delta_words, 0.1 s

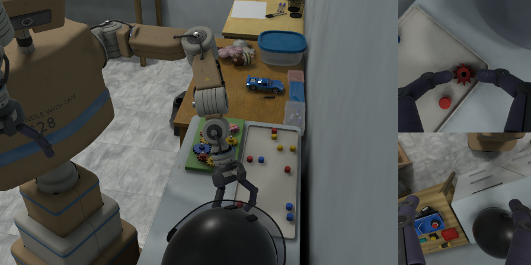R -326 499 545, 0 100 0, 56 0 83, 126, tips 0 -74 146, 0 74 147. L 106 830 743, 27 85 -46, -86 0 -50, 31, tips 0 24 130, 0 -24 131. Base. Camera 856, 0 60 80, 100 0 0

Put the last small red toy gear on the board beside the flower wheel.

R tipaway 0 L right 1 down 4 close 6t500496500i500505500 B500500500
